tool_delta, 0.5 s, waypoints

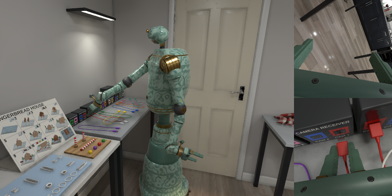R -476 525 1420, -61 77 18, 29 1 96, 20. L 366 746 1137, 94 32 -14, 14 -72 -68, 110. Base. Camera 1437, 0 26 97, 100 -1 0

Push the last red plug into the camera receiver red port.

R504500504500500500480 L500500500 B500500500
